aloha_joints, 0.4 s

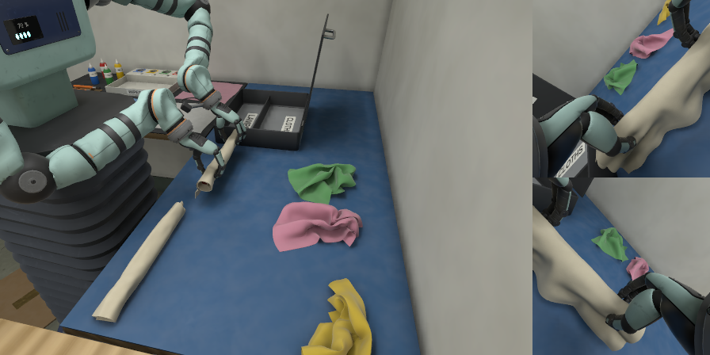R joints 22 -1 -58 94 15 -105 96, 354 76 74, 3 0 -100, 100 2 3, 23, tips 13 22 104, 18 58 105, 3 58 105. L joints 39 68 -84 125 24 -73 117, 350 250 73, 3 0 -100, -100 -2 -3, 23, tips 13 -23 104, 17 -58 105, 3 -58 105. Torso joints 364. Base. Camera 662 -528 527, -21 79 -58, 97 25 0
[0.674, 1.189, -1.462, 2.179, 0.411, -1.267, 2.047, 0.29, 0.013, -0.023, 0.104, 0.017, -0.058, 0.105, 0.003, -0.058, 0.105, 0.384, -0.023, -1.019, 1.637, 0.262, -1.830, 1.678, 0.29, 0.013, 0.022, 0.104, 0.018, 0.058, 0.105, 0.003, 0.058, 0.105, 0.364, 0.000, 0.000, 0.000]

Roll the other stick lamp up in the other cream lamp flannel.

[0.651, 1.161, -1.478, 2.128, 0.359, -1.238, 2.057, 0.10, 0.014, -0.035, 0.101, 0.018, -0.050, 0.103, 0.003, -0.055, 0.103, 0.385, -0.014, -1.046, 1.587, 0.233, -1.765, 1.693, 0.11, 0.014, 0.036, 0.101, 0.017, 0.048, 0.103, 0.003, 0.055, 0.104, 0.364, 0.000, 0.000, 0.000]
